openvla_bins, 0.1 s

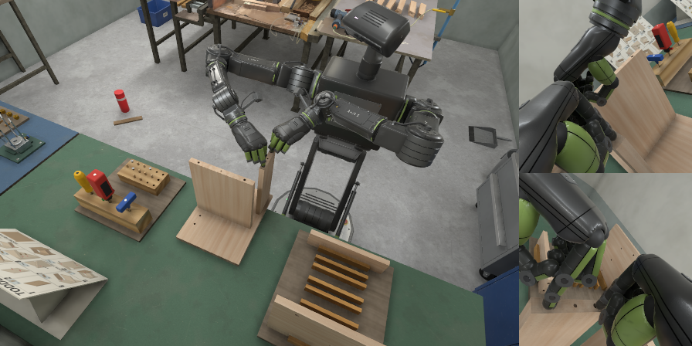R 6 -32 911, 20 81 56, 55 37 -74, 0, tips 21 44 80, 17 52 126, 6 43 75, -10 40 66, -23 38 59. L 42 -74 948, -42 68 60, 71 -16 69, 0, tips 21 -44 80, 18 -45 123, 6 -43 74, -10 -40 66, -22 -39 59. Base. Camera 1778, 6 -64 -77

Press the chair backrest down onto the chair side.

128 128 129 128 128 128 0 128 128 128 128 127 127 128 128 128 128 128 128 128 128 128 128 128 129 128 128 128 0 128 128 128 128 128 128 128 128 128 128 128 128 128 128 128 128 128 128
